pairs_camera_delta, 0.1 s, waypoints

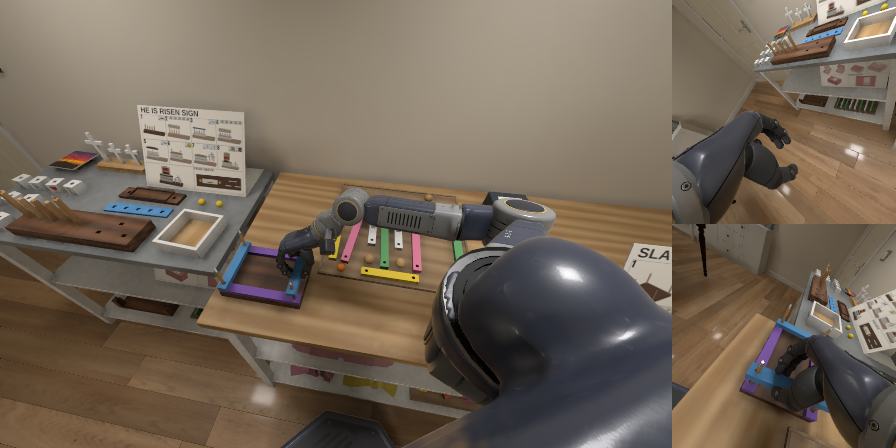R -103 122 629, -11 83 55, -98 -19 9, 17, tips 14 26 125, 24 57 122, 7 59 124, -10 43 56, -22 42 51. L -538 292 275, 0 69 72, 70 52 -50, 32, tips 15 -23 124, 23 -70 125, 7 -70 125, -10 -40 66, -22 -39 59. Base. Head -34 46. Camera 622, 0 -70 -72

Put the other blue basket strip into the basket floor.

R: position x=-1 y=-2 z=+4 rotation rx=+0.1 ry=+0.2 rz=-0.3 grip=-16 thumb thumb_x=+3 thumb_y=+34 thumb_z=-13 index index_x=-2 index_y=-9 index_z=-1 middle middle_x=-1 middle_y=-12 middle_z=-5 ring ring_x=+0 ring_y=+0 ring_z=+0 little little_x=+1 little_y=+0 little_z=+1 | L: position x=-3 y=-3 z=+5 rotation rx=-0.2 ry=+0.1 rz=+0.0 grip=+1 thumb thumb_x=+0 thumb_y=+1 thumb_z=+0 index index_x=+0 index_y=+0 index_z=+0 middle middle_x=+0 middle_y=+0 middle_z=+0 ring ring_x=+0 ring_y=-1 ring_z=-1 little little_x=+1 little_y=+0 little_z=-1 | base forward=+0 left=+0 turn_left=+0.1 | head pan=+0.6 tilt=-0.2
